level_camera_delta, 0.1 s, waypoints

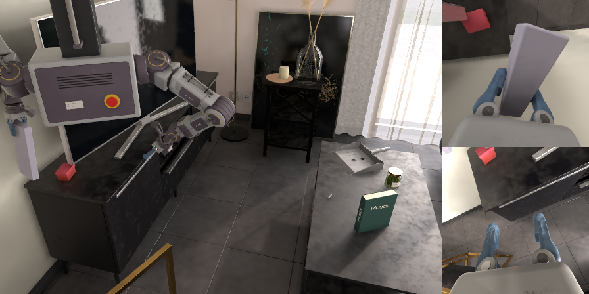R -298 842 1338, -65 70 30, 45 3 89, 58. L -830 738 1342, -9 99 -7, -58 -11 -81, 29. Base. Camera 1648, 0 52 85, 100 1 0

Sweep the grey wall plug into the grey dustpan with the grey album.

R492509495502498502500 L502497473494513504471 B500500500
